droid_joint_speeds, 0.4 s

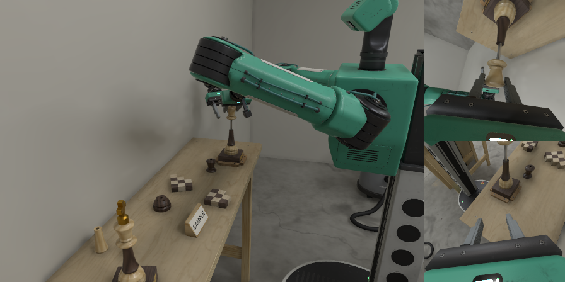R joints 89 36 -91 64 -47 103 -105, 636 -214 146, -53 47 -70, 67 74 0, 50. L joints 118 29 -112 122 64 -34 -121, 539 -51 226, 45 -62 -64, 81 58 0, 40. Torso joints 588. Camera 105 1088 553, 39 -85 -36, -91 -41 -2

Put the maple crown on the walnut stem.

[0.00, 0.00, 0.00, 0.00, 0.00, 0.00, 0.00, 0.55, -0.21, -0.01, -0.01, 0.02, -0.33, -0.04, 0.15, 0.72, 0.000]
